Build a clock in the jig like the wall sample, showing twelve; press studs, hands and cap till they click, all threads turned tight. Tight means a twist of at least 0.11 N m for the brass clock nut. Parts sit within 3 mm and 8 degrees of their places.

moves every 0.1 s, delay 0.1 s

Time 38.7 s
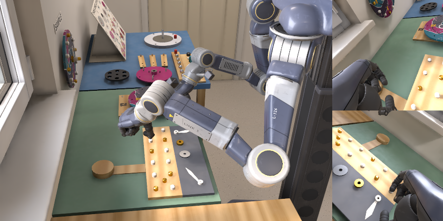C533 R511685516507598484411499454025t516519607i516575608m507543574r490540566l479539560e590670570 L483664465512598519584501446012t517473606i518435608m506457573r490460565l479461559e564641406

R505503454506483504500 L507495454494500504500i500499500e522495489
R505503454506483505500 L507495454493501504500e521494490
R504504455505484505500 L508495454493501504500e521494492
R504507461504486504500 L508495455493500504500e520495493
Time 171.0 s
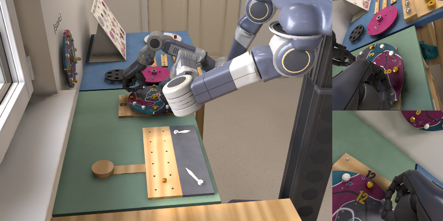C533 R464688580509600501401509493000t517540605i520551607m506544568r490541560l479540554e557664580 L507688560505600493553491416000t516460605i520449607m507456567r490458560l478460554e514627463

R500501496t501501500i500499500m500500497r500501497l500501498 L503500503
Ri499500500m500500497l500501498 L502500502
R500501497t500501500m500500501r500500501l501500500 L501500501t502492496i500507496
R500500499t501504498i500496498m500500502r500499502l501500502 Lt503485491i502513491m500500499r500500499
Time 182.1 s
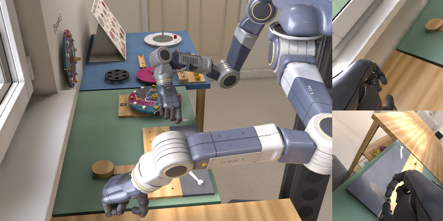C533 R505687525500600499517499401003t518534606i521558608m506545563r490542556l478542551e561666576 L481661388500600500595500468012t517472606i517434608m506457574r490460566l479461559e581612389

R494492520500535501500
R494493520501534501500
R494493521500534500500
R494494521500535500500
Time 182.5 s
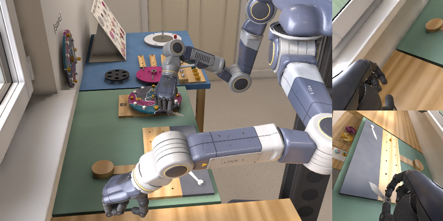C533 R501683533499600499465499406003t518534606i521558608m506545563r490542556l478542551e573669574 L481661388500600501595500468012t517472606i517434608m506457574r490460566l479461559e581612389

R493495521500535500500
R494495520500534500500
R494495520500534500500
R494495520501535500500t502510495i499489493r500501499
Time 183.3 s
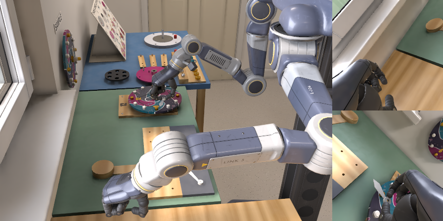C533 R495680551500600500401500484003t519533607i518558608m506545563r490543556l478542551e584670570 L481661388500600501595500468012t517472606i517434608m506457574r490460566l479461559e581612389

R493497521500535501500
R493497521500535500500
R494497521500535500500
R494498521500535500500
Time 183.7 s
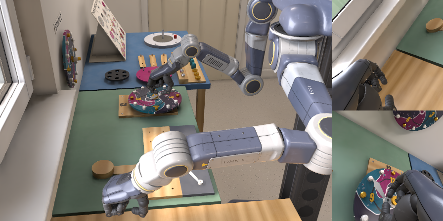C533 R491679559500600500407500536003t519533607i518558608m506545563r490543556l478542551e579670571 L481661388500600500595500468012t517472606i517434608m506457574r490460566l479461559e581612389

R494499520500535500500e474496508
R494499520500535500500
R494501520500532500500
R495503516500527500500
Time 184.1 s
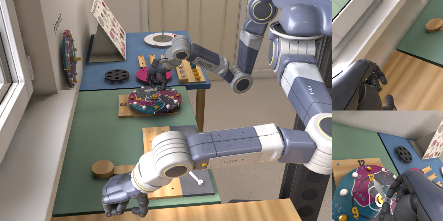C533 R488679568500600500436500577003t519533607i518558608m506545563r490543556l478542551e568668573 L481661388500600500595500468012t517472606i517434608m506457574r490460566l479461559e581611389

R498505510500516500500
R500507504
R501506501
R502502501500500500500
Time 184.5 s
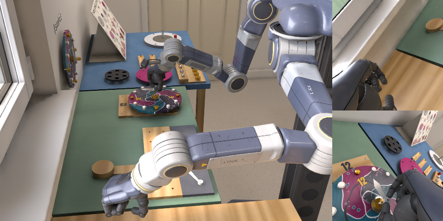C533 R487681570500600500447500585003t519533607i518558608m506545563r490543556l478542551e565668573 L481661388500600500595500468012t517472606i517434608m506457574r490460566l479461559e581611389

hold
R501500500 L501499501
R500500500500499500500t501513493i503487492
R499500501500495501500t501518490i504484489
R499501502501491502500i504483489
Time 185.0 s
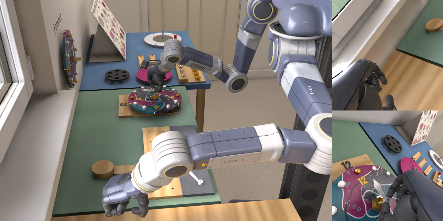C533 R486681570500600500446500584003t519533607i518558608m506545563r490543556l478542551e566668573 L481661388501600501595500468012t517472606i517434608m506457574r490460566l479461559e581611389

R500503502501493501500t501519489i504482488
R501504501
R501506500
R501507501
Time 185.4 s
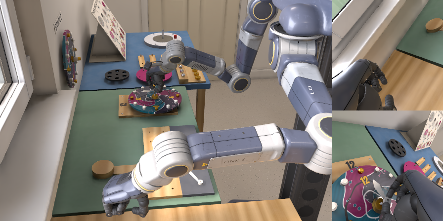C533 R486683570499600501440498580003t518533607i518558608m506545563r490543556l478542551e569669573 L481661388500600500595500468012t517472606i517434608m506457574r490460566l479461559e581611389

R501507501
R501506501
R501504501
R501503501
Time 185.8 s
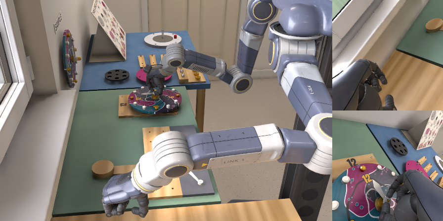C533 R486686570499600501440498580003t518533607i518558608m506545563r490543556l478542551e570669572 L481661388500600500595500468012t517472606i517434608m506457574r490460566l479461559e581611389

R501503501
hold
R500503501
hold
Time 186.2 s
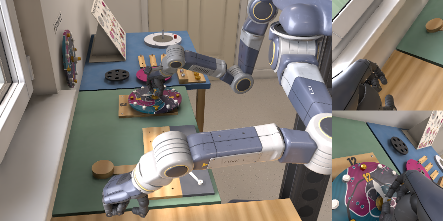C533 R486687570499600501440498580003t518533607i518558608m506545563r490543556l478542551e571669572 L481661388500600500595500468012t517472606i517434608m506457574r490460566l479461559e581611389

hold
hold
R501500501500503500500
R501501500500506500500
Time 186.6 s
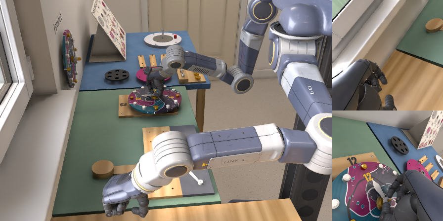C533 R486687570499600501441498581003t518533607i518558608m506545563r490543556l478542551e571669572 L481661388500600500595500468012t517472606i517434608m506457574r490460566l479461559e581611389

R501505500
R501509501
R501513501
R501517501
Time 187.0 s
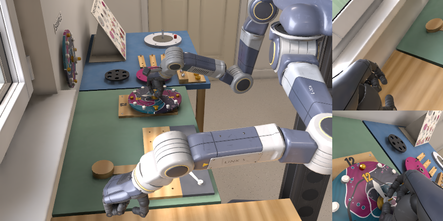C533 R486688570497600501444497583004t518533606i518559607m506545563r490543556l478542551e571669572 L482661388500600501595500468012t517472606i517434608m506457574r490460566l479461559e581611389

R501517501
R501514501499500498500i503482491
R501510501
R501506500
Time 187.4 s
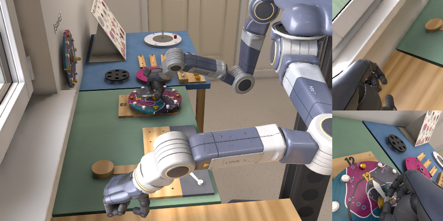C533 R486689570497600501445497583003t518534605i519558606m506545563r490543556l478542551e571669572 L482661388500600501595500468012t517472606i517434608m506457574r490460566l479461559e581612389

R500502500
R500499500t501514494i502486494
R501499500t500505498i500495498
Rt500499499i501501499
